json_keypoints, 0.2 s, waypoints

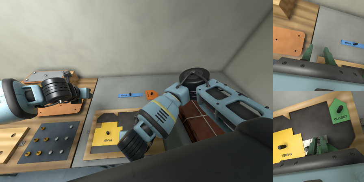R 345 -45 33, 46 -10 -88, -21 -98 0, 13. L 569 170 130, 56 -9 -82, -17 -99 0, 38. Base. Head -14 48. Camera 176 -19 541, 65 -16 -74, -24 -97 0
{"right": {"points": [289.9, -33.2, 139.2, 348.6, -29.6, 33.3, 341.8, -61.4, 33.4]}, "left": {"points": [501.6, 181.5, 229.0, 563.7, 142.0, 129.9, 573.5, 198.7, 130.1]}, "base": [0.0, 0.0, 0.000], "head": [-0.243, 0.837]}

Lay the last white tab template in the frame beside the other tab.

{"right": {"points": [290.1, -33.5, 138.4, 350.1, -22.8, 32.4, 340.3, -68.4, 32.5]}, "left": {"points": [501.7, 181.5, 229.0, 563.8, 142.0, 130.0, 573.6, 198.7, 130.2]}, "base": [0.1, 0.0, 0.000], "head": [-0.242, 0.836]}
